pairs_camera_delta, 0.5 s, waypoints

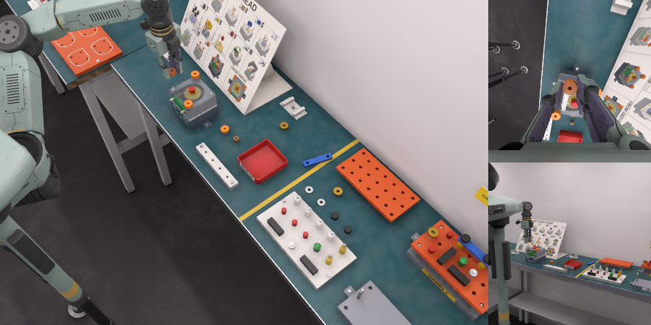R -212 -272 1378, 3 55 83, 67 -63 39, 24. Base. Camera 1144, -3 -56 -83

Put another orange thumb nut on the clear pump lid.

position x=-1 y=+31 z=+4 rotation rx=-1.0 ry=-11.5 rz=-16.4 grip=-2 | base forward=+0 left=+0 turn_left=+0.0
